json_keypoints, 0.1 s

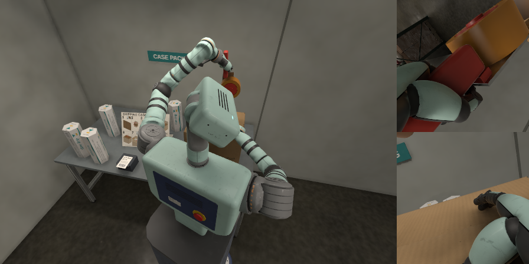R 535 161 457, 12 89 -44, 99 -11 4, 81, tips 18 -31 89, 18 110 90, 6 111 91. L 583 154 792, 92 9 -38, 9 90 43, 0, tips 31 -49 88, 17 -30 68, 5 -27 63. Base. Camera -342 -197 1157, 66 39 -64, 50 -86 0
{"right": {"points": [520.9, 54.3, 510.2, 485.0, 166.5, 455.1, 584.9, 155.4, 459.3], "thumb": [18.2, -31.1, 88.7], "index": [17.7, 110.3, 90.0], "middle": [5.9, 110.6, 91.0]}, "left": {"points": [472.4, 143.0, 837.0, 583.8, 162.8, 795.8, 582.1, 144.8, 787.3], "thumb": [31.5, -49.1, 88.1], "index": [16.7, -30.1, 67.7], "middle": [4.7, -26.8, 63.5]}, "base": [0.0, 0.0, 0.000]}

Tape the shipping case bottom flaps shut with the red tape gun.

{"right": {"points": [521.5, 54.4, 507.4, 485.6, 166.6, 452.1, 585.5, 155.7, 456.5], "thumb": [6.2, -31.1, 87.7], "index": [17.6, 110.3, 90.0], "middle": [0.3, 110.6, 91.7]}, "left": {"points": [488.6, 96.5, 820.6, 600.0, 115.6, 779.1, 598.1, 97.6, 770.7], "thumb": [27.2, -66.0, 74.2], "index": [16.7, -36.9, 41.5], "middle": [3.8, -37.9, 39.6]}, "base": [0.1, -0.2, 0.000]}
